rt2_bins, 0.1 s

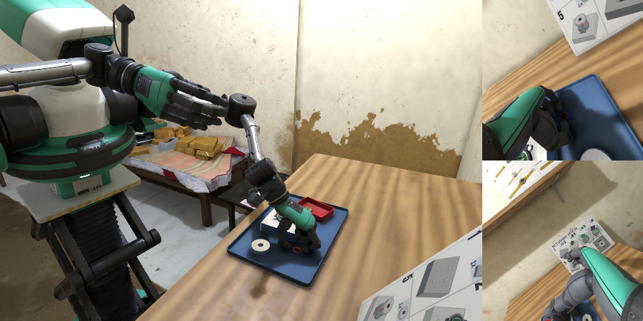R 450 116 399, 43 83 -35, 88 -48 -6, 96, tips 15 -12 123, 21 106 124, 4 106 125, -13 107 122, -28 104 102. L 559 271 0, 3 -6 -100, -94 -34 -1, 12, tips 17 -27 107, 18 -65 108, 7 -44 67, -10 -41 60, -21 -40 54. Base. Camera 851 -250 502, -62 68 -39, 75 66 -3

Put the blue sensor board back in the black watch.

0 128 128 128 128 128 128 0 128 128 128 128 128 128 128 128 128 128 128 128 128 128 128 128 128 130 128 128 128 255 128 128 128 128 128 128 128 128 128 128 128 128 128 128 128 128 128 128
